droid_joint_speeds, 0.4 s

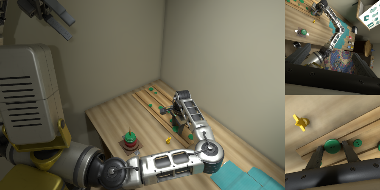R joints 108 68 -106 96 -83 90 -100, 442 -377 29, 0 0 -100, 80 60 0, 52. L joints 157 7 -77 39 -25 102 -134, 226 -44 581, 1 -71 -70, -54 -60 59, 110. Torso joints 230. Base. Camera -181 -378 754, 73 22 -64, 29 -96 0

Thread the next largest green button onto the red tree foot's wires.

[0.00, 0.00, 0.00, 0.00, 0.00, 0.00, 0.00, 0.65, 0.00, 0.00, 0.00, 0.00, 0.00, 0.00, 0.00, 0.00, 0.000, 0.000, 0.000, 0.000]
